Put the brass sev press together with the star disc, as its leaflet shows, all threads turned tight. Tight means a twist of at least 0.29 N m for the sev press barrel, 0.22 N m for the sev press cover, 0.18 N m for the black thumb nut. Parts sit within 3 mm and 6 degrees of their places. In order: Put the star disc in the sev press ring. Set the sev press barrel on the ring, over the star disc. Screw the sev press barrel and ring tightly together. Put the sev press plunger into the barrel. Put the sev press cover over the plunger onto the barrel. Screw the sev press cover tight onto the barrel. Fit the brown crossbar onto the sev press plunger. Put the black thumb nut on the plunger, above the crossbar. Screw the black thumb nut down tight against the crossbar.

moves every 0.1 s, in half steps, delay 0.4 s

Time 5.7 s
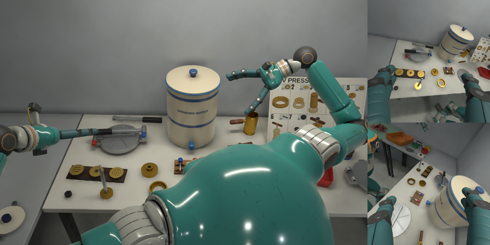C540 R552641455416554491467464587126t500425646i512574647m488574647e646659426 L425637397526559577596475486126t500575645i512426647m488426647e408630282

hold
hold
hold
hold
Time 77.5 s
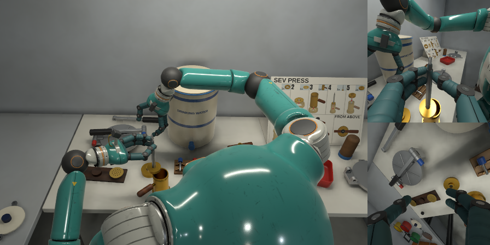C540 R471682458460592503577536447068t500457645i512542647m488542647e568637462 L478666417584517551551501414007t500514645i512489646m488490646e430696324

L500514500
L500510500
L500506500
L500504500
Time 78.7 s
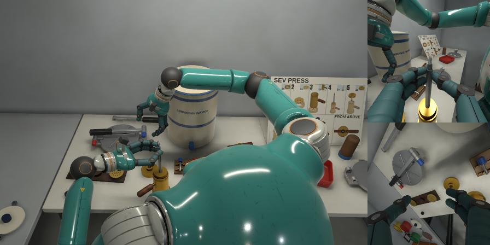C540 R471682458460592503577536447068t500457645i512542647m488542647e568637462 L482671416584517551551501414007t500514645i512489646m488489647e433698322

L501562498e530518481
L503558500e523514483
L500552500e517510486
L500538500e514506491
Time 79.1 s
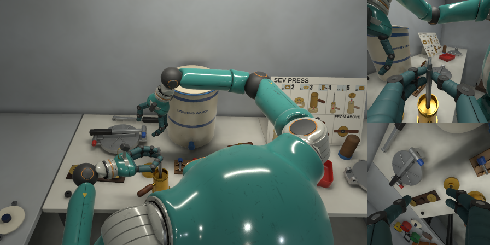C540 R471682458460592503577536447068t500457645i512542647m488542647e568637462 L482680416584517551551501414007t500514645i512489646m488489647e436700319

L500526500e510504495
L500514500
L500508500499500502500
hold
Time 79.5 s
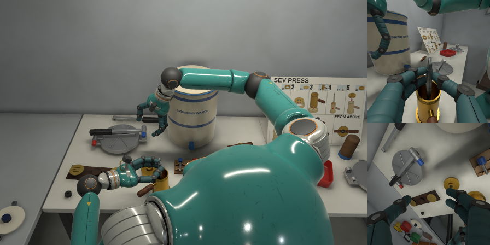C540 R471682458460592503577536447068t500457645i512542647m488542647e568637462 L482692416584517551552501414007t500514645i512489646m488489647e441704316

L500500500
hold
hold
R501514493500498494500t500492500i500508500m500509500 Lt500493497i500506498m500505498
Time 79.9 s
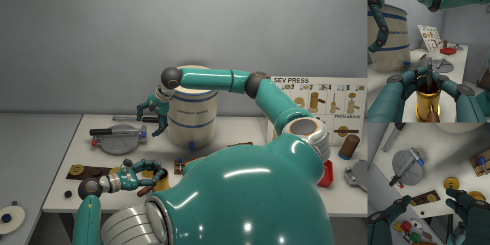C540 R471682458460592503577536447068t500457645i512542647m488542647e568637462 L482695416584518551552501414007t500514645i512489646m488489647e443704315

R500532484501494487500t500491500i500509500 L498498499t500501500i500501500m500501500
R501556472501488474500 Lt500502500i500499500m500498500
R502576462502484464500t500497500 L498498499t500502500i500497500m500497500
R500584457500482460500 L494498498t500503500i500496500m500496500
R500582460499484462500 L490496494t500507500i500491500m500490500
R501562469501488472500 L481492489t500516500i500484500m500483500
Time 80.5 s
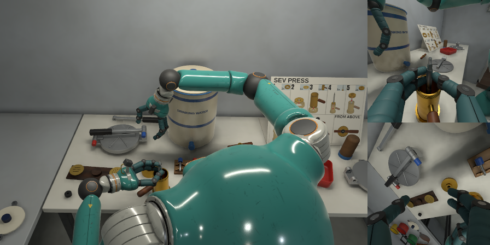C540 R471685457464593502580532449079t500451645i512547647m488548647e566638461 L482695416584518551552501414009t500515645i512489647m488489647e443704315

R501540480500490482500 L469488481t500515501i500483500m500483500
R501520490501494490500 L458490472499498502500t500511500
L451498462497494503500
L447512449495490506500
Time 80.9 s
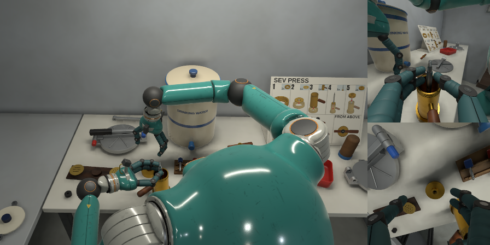C540 R472703448491600500591508460085t500448645i512550647m488550647e551642456 L481694415584518551552501414017t500519645i512484647m488484647e442704314

L445528439491488511500
L447540436490484512500
L456544441491484513500
L468536454492488512500
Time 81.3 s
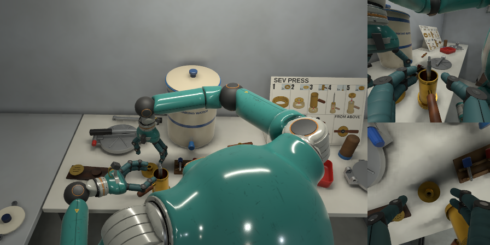C540 R472708445500600500593500464085t500448645i512550647m488550647e546644453 L472693409583519553554501416048t500534645i512468647m488468647e439701308

L480524472495492506500
R500500500 L491512486497494503500
hold
L500500500
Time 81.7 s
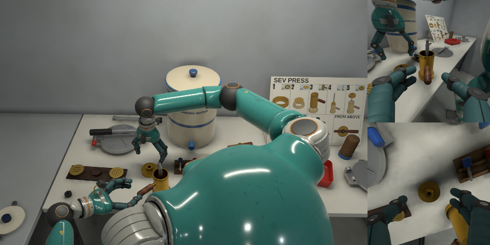C540 R472708445500600500593500464085t500448645i512550647m488550647e546644453 L461701395574530560563500422050t500534645i512467647m488467647e439697291

hold
hold
R498506496
R497514492
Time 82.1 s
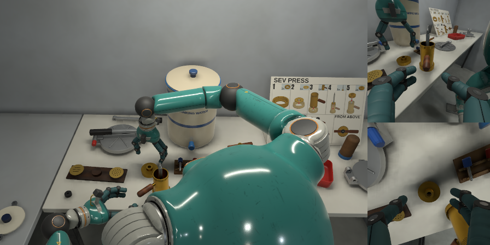C540 R472708445500600500593500464085t500448645i512550647m488550647e546644453 L458704391570534562566500425050t500534645i512467647m488467647e441695285

R496526489
R496532486
R495536488
R495536490
R497534495e494512495
R500530497e495508496
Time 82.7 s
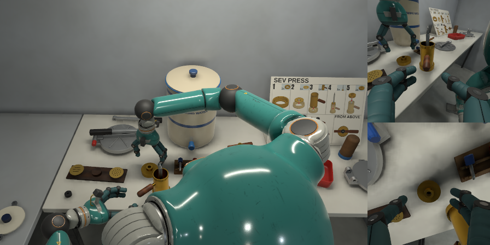C540 R472711444500600500593500464085t500448645i512550647m488550647e545645453 L458704391570534562566500425050t500534645i512467647m488467647e441695285

R500526500
R502522501
R502518501
R500512500
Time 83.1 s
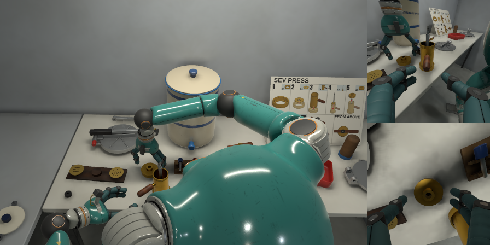C540 R471719441500600500593500464085t500448645i512550647m488550647e544649451 L458704391570534562566500425050t500534645i512467647m488467647e441695285

hold
hold
hold
hold
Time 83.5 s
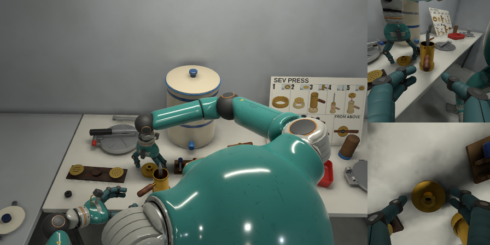C540 R471724442500600500593500464085t500448645i512550647m488550647e544651450 L458704391570534562566500425050t500534645i512467647m488467647e441695285

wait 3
Rt500507500i500495500m500495500
hold
Ri500495500
Rt500502500i500495500m500495500
Ri500495500m500495500
Rt500501500i500495500m500495500
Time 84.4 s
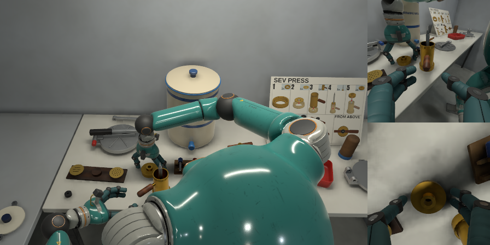C540 R471725441500600500593500464083t500449645i512550647m488550647e544652450 L458704391570534562566500425050t500534645i512467647m488467647e441695285

Rt500502500i500495500m500495500
Rt500505500i500495500m500495500
Rt500505500i500495500m500495500
Rt500505500i500495500m500495500
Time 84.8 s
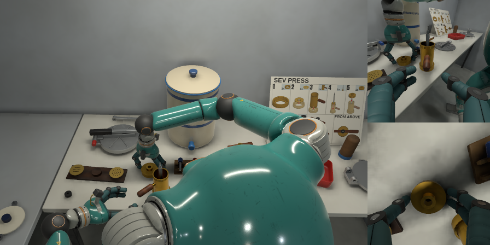C540 R471725441500600500593500464072t500454645i512543647m488543647e544652450 L458704391570534562566500425050t500534645i512467647m488467647e441695285

Rt500499500i500501500m500499500
Rt500506500i500496500m500496500
Rt500512499i500491499m500492499
Rt500517497i500487498m500488498
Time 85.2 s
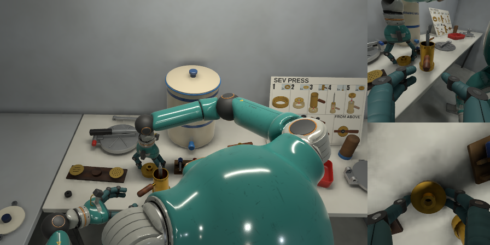C540 R471725441500600500593500464063t500458645i512538647m488538647e544652450 L458704391570534562566500425050t500534645i512467647m488467647e441695285

hold
Rt500517497i500486498m500487498
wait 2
R500494500
R500486500
R500468500
R500448497
R502424494500496500500
R506408487500492500500
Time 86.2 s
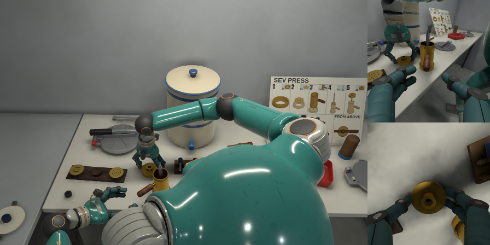C540 R471725441500600500593500464060t500460645i512538647m488537647e544652450 L458704391570534562566500425050t500534645i512467647m488467647e441695285

R511398475500486500500
R516394463498478499500
R521394455498470499500
R526400443500466500500e506442508
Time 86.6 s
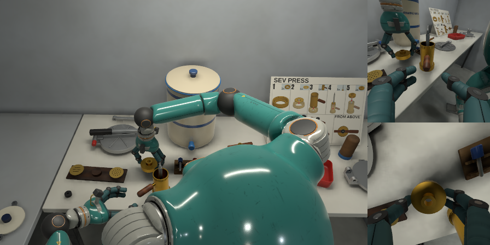C540 R472714441500600500594500465060t500460645i512538647m488537647e545646452 L458704391570534562566500425050t500534645i512467647m488467647e441695285

R531414434500460500500
R534432427501454498500
R532464432501458498500
R527492441498464499500
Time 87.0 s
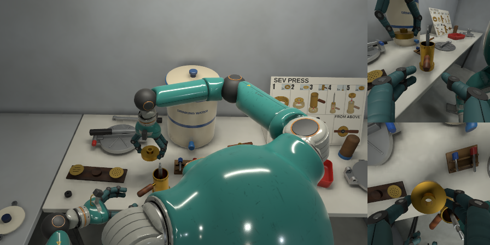C540 R475691434500600500598500481060t500460645i512538647m488537647e546635455 L458704391570534562566500425050t500534645i512467647m488467647e441695285

R518512460498474499500
R510520477500486500500
R504514490500494500500
R503504497498498499500
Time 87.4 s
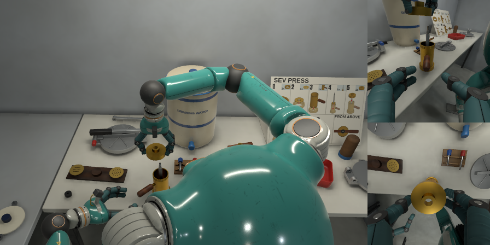C540 R483677419499600502599501513060t500460645i512538647m488537647e547626455 L458704391570534562566500425050t500534645i512467647m488467647e441695285

hold
hold
hold
hold
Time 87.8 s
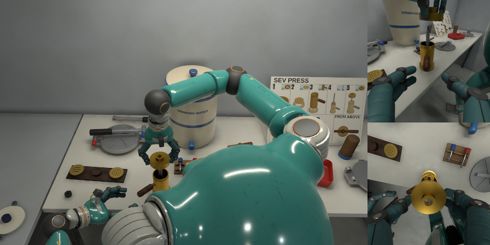C540 R486680413499600501597501526060t500460645i512538647m488537647e546629455 L458704391570534562566500425050t500534645i512467647m488467647e441695285

hold
R499502504500494500500 L503502505t500495500i500506499m500506499
R498506509500486500500 L506504511
R498512511500482500500 L513506519t500495500i500505500m500506500
R498516511497482500500 L517508523t500495500i500504500m500504500
R499522510497484500500 L520510525i500502500
